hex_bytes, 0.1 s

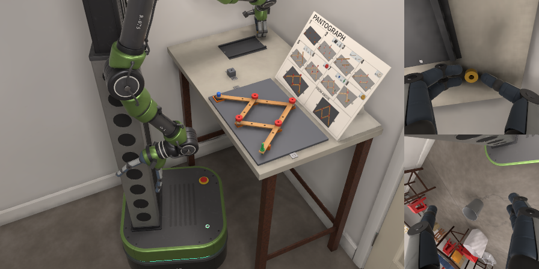R -266 1151 994, -52 85 -14, 85 52 -1, 126, tips 0 -75 146, 12 74 147, -12 74 147. L 228 1068 1817, -1 100 2, -15 -2 99, 30, tips 0 24 129, 12 -23 130, -12 -23 131. Base. Camera 1869, -3 69 73, 100 4 0

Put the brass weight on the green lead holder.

800800800800800800000800800800800800800800800800800800800800800800CBA8007C87FD80082B8058008327FF800800800
